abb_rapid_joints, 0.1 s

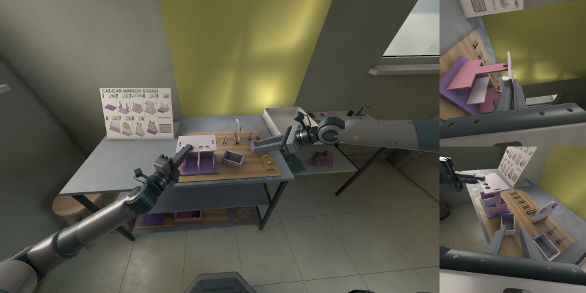R joints 107 64 -122 120 -86 21 -7, 606 -204 159, 44 66 -61, 83 -55 0, 40. L joints 25 44 -51 133 -22 -41 -25, 608 103 158, 88 -48 0, 0 0 100, 6. Torso joints 618. Base. Head -3 42. Camera 138 -5 590, 74 -4 -67, -5 -100 0
T_ROB_R: MoveAbsJ [107.5,64.5,-121.6,120.3,-85.9,20.6,-6.5], vmax, fine, tool0;
T_ROB_R: g_MoveTo 40.1;
T_ROB_L: MoveAbsJ [24.6,43.9,-50.7,132.8,-22.0,-40.7,-24.9], vmax, fine, tool0;
T_ROB_L: g_MoveTo 5.8;
Set_torso [618.2];
Set_base [0.0,0.0,0.0];
Set_head [-3.1,42.0];

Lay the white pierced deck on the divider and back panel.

T_ROB_L: MoveAbsJ [22.0,43.1,-50.0,130.8,-25.0,-38.2,-23.9], vmax, fine, tool0;
T_ROB_L: g_MoveTo 0.2;
Set_head [-2.9,42.0];
